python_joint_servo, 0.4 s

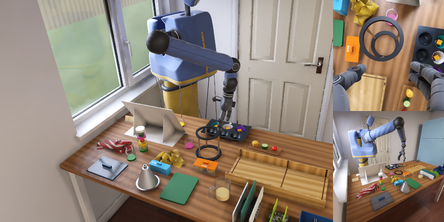R joints 111 33 -124 114 -72 12 42, 660 -212 224, -12 -12 -99, -56 82 -3, 105, tips 0 -65 177, 15 63 178, -15 63 178. Torso joints 848. Base. Camera 1797 -1179 1132, -78 41 -47, 51 85 -10
arm.servo_j([1.933, 0.580, -2.159, 1.988, -1.254, 0.210, 0.726])
arm.gripper.move(0.105)
arm.move_thumb(0.000, -0.065, 0.177)
arm.move_index(0.015, 0.063, 0.178)
arm.move_middle(-0.015, 0.063, 0.178)
torso.move(0.848)
base.move(0.000, 0.000, 0.000)

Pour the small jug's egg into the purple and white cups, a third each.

arm.servo_j([1.912, 0.633, -2.166, 1.836, -1.299, 0.331, 0.932])
arm.gripper.move(0.108)
arm.move_thumb(0.000, -0.066, 0.177)
arm.move_index(0.015, 0.064, 0.178)
arm.move_middle(-0.015, 0.065, 0.178)
